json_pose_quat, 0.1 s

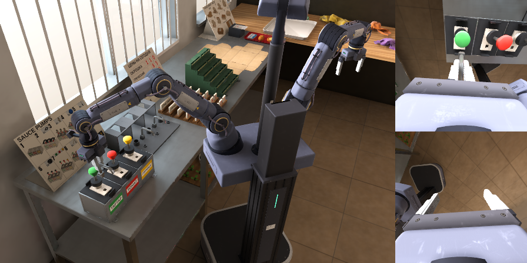R 181 -566 377, 0 0 -100, 0 -100 0, 110. L -35 719 274, 0 -10 -100, 69 -72 7, 11. Base. Camera -1102 655 1232, 75 -24 -62, -30 -95 0
{"right": {"position": [0.181, -0.566, 0.377], "rotation": [0.001, -1.000, 0.000, 0.000], "gripper": 0.110}, "left": {"position": [-0.035, 0.719, 0.274], "rotation": [0.044, 0.927, 0.371, -0.018], "gripper": 0.011}, "base": [0.000, 0.000, 0.000]}

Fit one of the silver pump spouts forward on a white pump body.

{"left": {"position": [-0.035, 0.720, 0.224], "rotation": [0.042, 0.927, 0.371, -0.019], "gripper": 0.000}}
